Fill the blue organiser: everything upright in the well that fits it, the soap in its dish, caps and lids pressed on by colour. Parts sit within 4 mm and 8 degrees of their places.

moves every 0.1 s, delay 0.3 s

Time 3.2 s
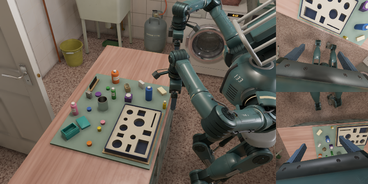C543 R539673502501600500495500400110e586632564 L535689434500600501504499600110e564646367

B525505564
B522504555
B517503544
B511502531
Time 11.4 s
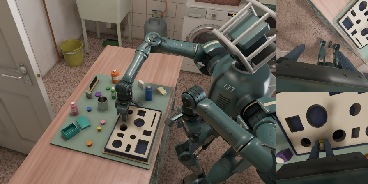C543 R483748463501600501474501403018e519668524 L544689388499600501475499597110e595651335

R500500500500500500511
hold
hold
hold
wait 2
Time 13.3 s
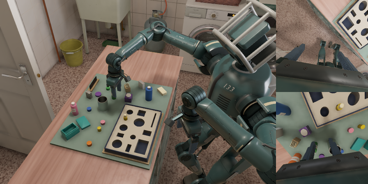C543 R469729497501600500456500410044e526662544 L544689388499600501475499597110e595651335

R494509514
R498507506501501500500
R499503502
R500500500500500500500
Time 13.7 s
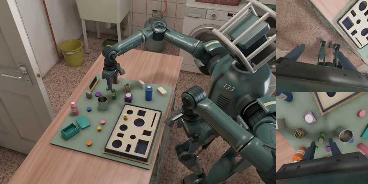C543 R464731510501600500451500413044e527665548 L544689388499600501475499597110e595651335

R500500500
R500501500
R500508499
R500516499
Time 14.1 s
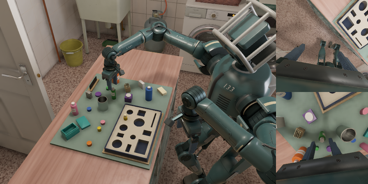C543 R464732510501600500451501413044e527665548 L544689388499600501475499597110e595651335

R500522500e497505497
R500525500
R500521500
R500516500500500500477
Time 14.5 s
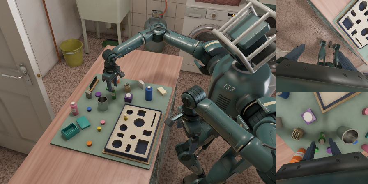C543 R464738510501600500451501413044e526667548 L544689388499600501475499597110e595651335

R500509500
hold
R500501500
hold
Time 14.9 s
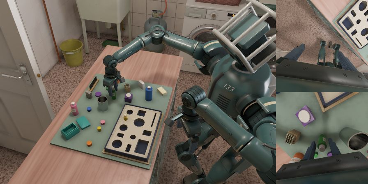C543 R464745510501600500451501413034e525670547 L544689388499600501475499597110e595651335

hold
R500501500500500500494
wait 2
R501491497
R503481492
R507473479
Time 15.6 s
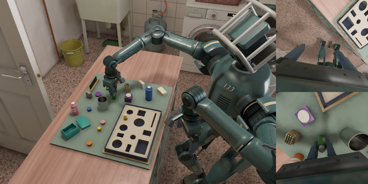C543 R464745510501600500451501413025e525670547 L544689388499600501475499597110e595651335

R513473467500499500500
R516477459500498500500
R517482455500498500500
R518486453500498500500e494487478
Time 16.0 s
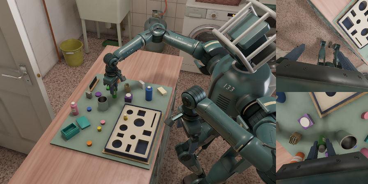C543 R468734499501600501452501412025e526665545 L544689388499600501475499597110e595651335

R519488452e494488476
R519488452499498500500e494490475
R518489453e494491472
R518489453500498499500
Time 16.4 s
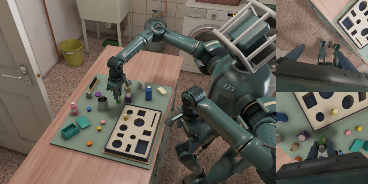C543 R475729481501600501454501411025e523660537 L544689388499600501475499597110e595651335

R518490453
R519492451500498500500
R519495452
R518501453499498500500
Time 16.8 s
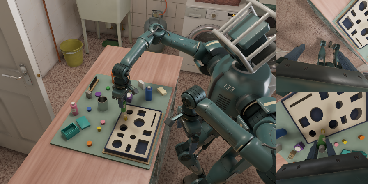C543 R484724458501600501456501410025e521657524 L544689388499600501475499597110e595651335

R517510455499498500500
R513522464e499508469
R509529475500499500500
R504527488
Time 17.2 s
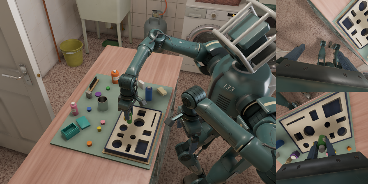C543 R492726438501600501459501409025e520657508 L544689388499600501475499597110e595651335

R501521496
R500511500
hold
hold
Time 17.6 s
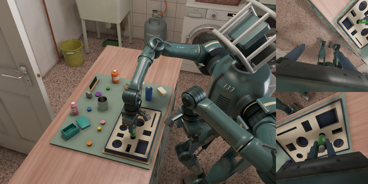C543 R493736434501600501460501409025e520662501 L544689388499600501475499597110e595651335

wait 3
R500501500
R500503500
R500505500500500501500
R500505500
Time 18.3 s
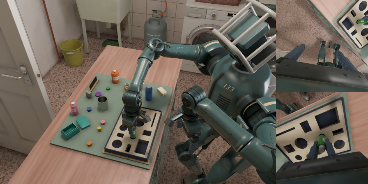C543 R493737434501600501460501409025e519663501 L544689388499600501475499597110e595651335

R500505500
R500506500
R500506500
R500505500
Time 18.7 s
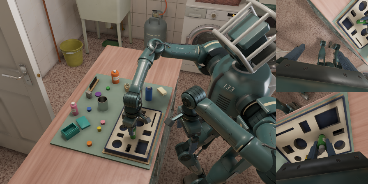C543 R493739434500600501460501408025e519664501 L544689388499600501475499597110e595651335

R500505500
R500506500
R500506500
R500505500
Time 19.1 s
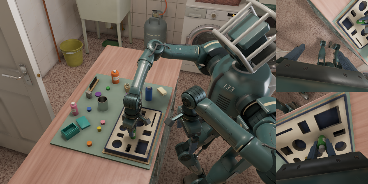C543 R493741434500600501460501408025e519665501 L544689388499600501475499597110e595651335

R500503500
hold
hold
R500500500500500500511
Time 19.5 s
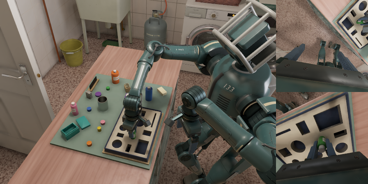C543 R493743434500600501460501408025e519666501 L544689388499600501475499597110e595651335

hold
hold
hold
hold
hold
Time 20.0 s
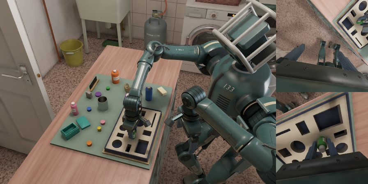C543 R493743434500600500460501409036e519666501 L544689388499600501475499597110e595651335

R500489500
R500477500
R497465504
R493461510500501499537
R483474523
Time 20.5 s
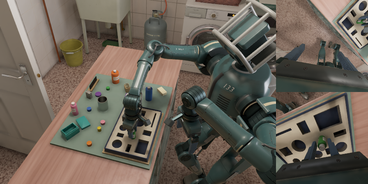C543 R493739434500600500460500409036e519664501 L544689388499600501475499597110e595651335

R473491536500502500500e499496524
R467501542500502500500e499501525
R467502543500502500500
R468503543500502500500
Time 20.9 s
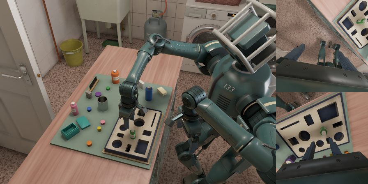C543 R485728445501600500457500409059e520659509 L544689388499600501476499597110e595651335

R468503543501502500500
R468503542501502500500
R467503542500502500500
R468503542500502500500
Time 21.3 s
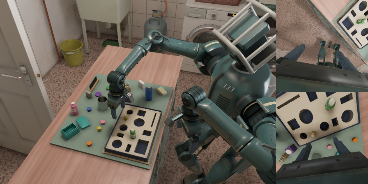C543 R470729464501600500455501411073e519662518 L544689388499600501475499597110e595651335

R468503541500502500500
R471503538
R475504533500502501500
R484509521
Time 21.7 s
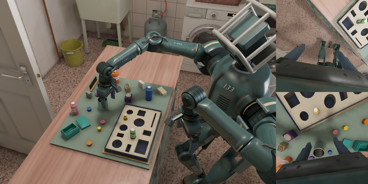C543 R458730480502600500453501412073e519667522 L544689388499600501475499597110e595651335

R492512510
R497509503
hold
hold
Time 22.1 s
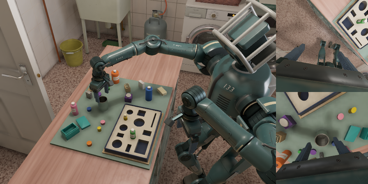C543 R451734489501600500451500413073e518671522 L544689388499600501475499597110e595651335

hold
R500506500
R500512500
R500518500
R500520500
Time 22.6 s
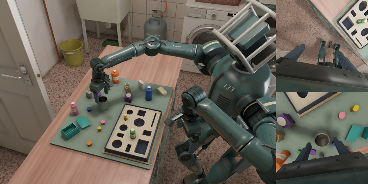C543 R451735490501600500451500413073e518672522 L544689388499600501475499597110e595651335

R500517500
R500512500501500500477
R500507499
R500503499
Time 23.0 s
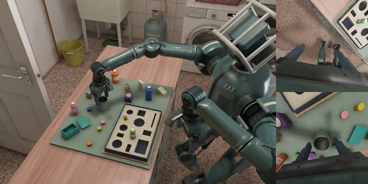C543 R451742490501600500451500413073e517676521 L544689388499600501475499597110e595651335

hold
R500500500
hold
R500500500500500500495
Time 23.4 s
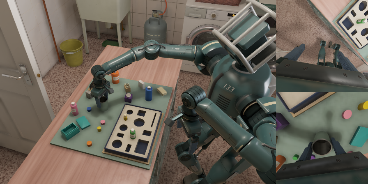C543 R451745490501600501451501413054e517677521 L544689388499600501475499597110e595651335

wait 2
R503490498e501489502
R507479495
R518472489
R530472482
R537474476499501499500
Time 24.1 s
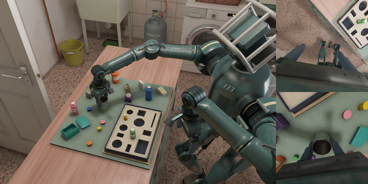C543 R451742489501600501451501413054e518673522 L544689388499600501476499597110e595651335

R540478474
R542482473
R543484473
R544487472500501500500
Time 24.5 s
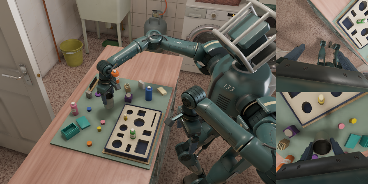C543 R464731481501600500451501413054e521663530 L544689388499600501475499597110e595651335

R544490471
R544497471500501499500e503487493
R542505473
R534518478
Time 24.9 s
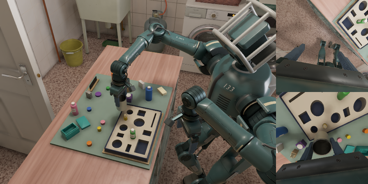C543 R483725469500600500450501414054e523656531 L544689388499600501475499597110e595651335

R523528484
R512528492
R504521497
R501511500
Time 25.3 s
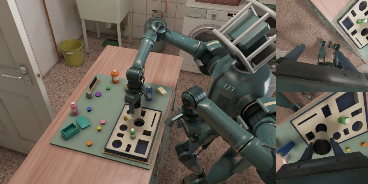C543 R499729459501600501449501414054e522656527 L544689388499600501475499597110e595651335

R500503500
hold
hold
R499501500
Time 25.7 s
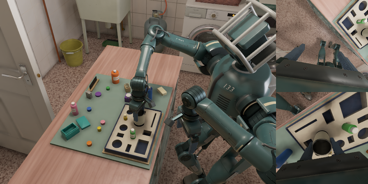C543 R501736457501600500449501414054e521658526 L544689388499600501475499597110e595651335

R500502500
R500504500500501501500
R500505500
R500506500500500500500
R500506500
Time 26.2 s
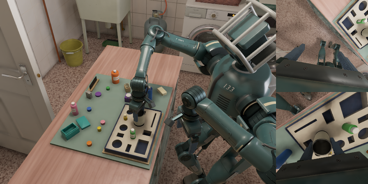C543 R501738457501600500448501414054e521659526 L544689388499600501475499597110e595651335

R500505500
R500505500
R500506500
R500506500
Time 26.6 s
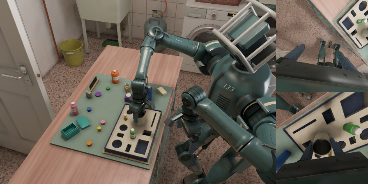C543 R501740457501600500449501414054e521660525 L544689388499600501475499597110e595651335

R500506500
R500505500
R500504500
R500502500
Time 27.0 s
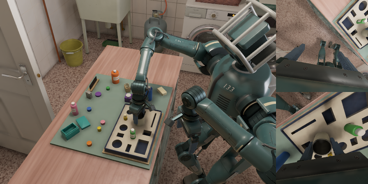C543 R501742457501600501449501414054e520661525 L544689388499600501475499597110e595651335

R500501500
hold
hold
R500500500500500500512
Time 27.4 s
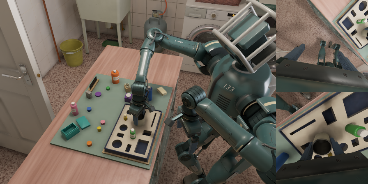C543 R501744457501600500449501414054e520662525 L544689388499600501475499597110e595651335

hold
hold
hold
hold
hold
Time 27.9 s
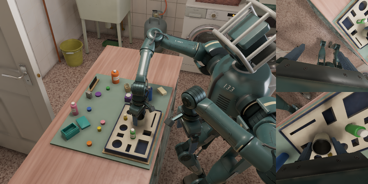C543 R501744457501600501449501414066e520662525 L544689388499600501475499597110e595651335

R500489500e502492499
R500476501500501500500e505485503
R499465505500503500500
R497462514500506500482
R493476530500510500500
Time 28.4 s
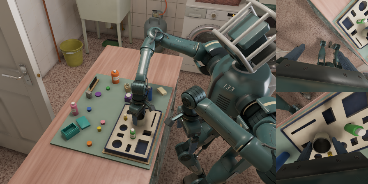C543 R501739457501600500448501415066e521658525 L544689388499600501475499597110e595651335

R489495545500513500500
R486506552500515500500e513503539
R486508552500515500500
R487507552500515500500
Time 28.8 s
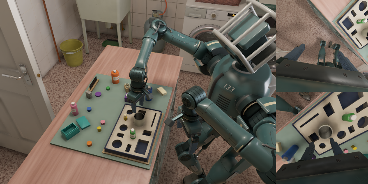C543 R498729472501600500435500424048e525655537 L544689388499600501475499597110e595651335

R487507552501515499500
R487507552501515499500
R487507551500515500500
R487507552500515501500
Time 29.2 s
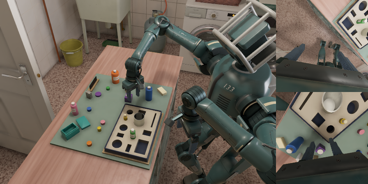C543 R492732492501600500421501439048e532658553 L544689388499600501475499597110e595651335

R487507552500515500500
R488507547501513500500
R490509541501512500500
R493511527500508500500
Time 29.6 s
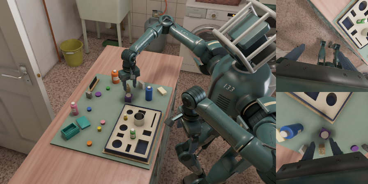C543 R486735517501600499408501461048e540664565 L544689388499600501475499597110e595651335

R496513514500504500500e502510504
R499509504e500508502
hold
hold
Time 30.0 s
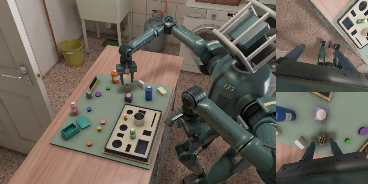C543 R484740527501600500405501470048e543668569 L544689388499600501475499597110e595651335

R500500500
R500502500
R500509500
R500517500500499500500
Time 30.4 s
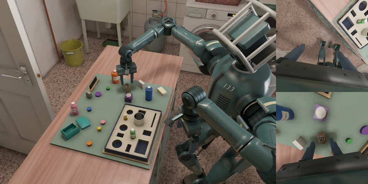C543 R484740527501600500405501470048e543669569 L544689388499600501475499597110e595651335

R500520501
R500517500500500500476
R500510500
R500504500
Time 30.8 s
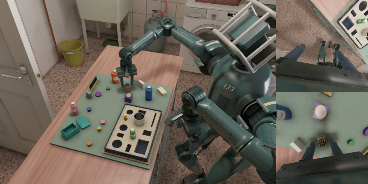C543 R484746527501600500405501469048e542671569 L544689388499600501475499597110e595651335

hold
hold
hold
R500501500500500500493
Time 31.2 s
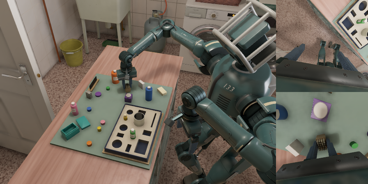C543 R484749527501600500405501469029e541671569 L544689388499600501475499597110e595651335

R500494499500500500504
R500483498
R502472491500497500500
R507465480500493500500
R511468467500489500500e495486492
R514479456500486500500e489484485
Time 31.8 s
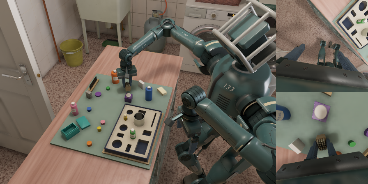C543 R484742526501600500405501468029e542670569 L544689388499600501475499597110e595651335

R515488450500485500500
R516491448500484500500
R516492448500484499500
R516492448500484499500
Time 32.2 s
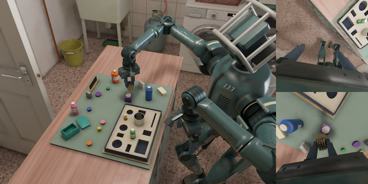C543 R490732508501600500413501450029e538664563 L544689388499600501475499597110e595651335

R516492448499484500500e483489469
R516492448499484500500e484488466
R516492448500484500500
R516492449500484500500
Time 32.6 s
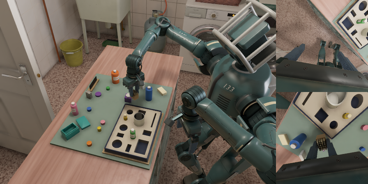C543 R497729486501600501428501431029e530659551 L544689388499600501475499597110e595651335

R516492449499484500500
R516492449499484500500
R516497449500484500500e491496456
R516506450500484500500e492500454
